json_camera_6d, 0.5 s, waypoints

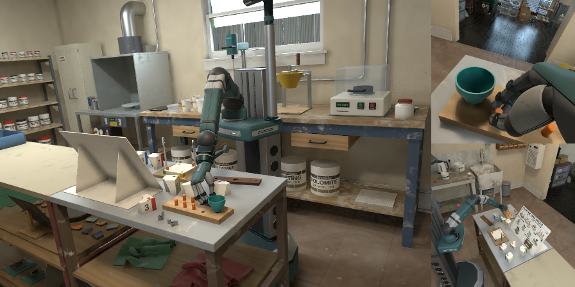R -19 198 1159, 40 91 -8, -69 24 -69, 4, tips 15 37 124, 24 55 125, 6 57 125. Base. Camera 1346, -8 -96 -26
{"arm": {"position": [-0.019, 0.198, 1.159], "rotation": [0.608, -0.329, -0.722, -0.687, 0.238, -0.687], "gripper": 0.004, "thumb": [0.015, 0.037, 0.124], "index": [0.024, 0.055, 0.125], "middle": [0.006, 0.057, 0.125]}, "base": [0.000, 0.000, 0.000]}

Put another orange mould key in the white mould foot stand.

{"arm": {"position": [-0.024, 0.171, 1.160], "rotation": [0.602, -0.321, -0.731, -0.693, 0.246, -0.678], "gripper": 0.000, "thumb": [0.016, 0.044, 0.122], "index": [0.023, 0.052, 0.124], "middle": [0.006, 0.052, 0.123]}, "base": [0.000, 0.000, 0.000]}
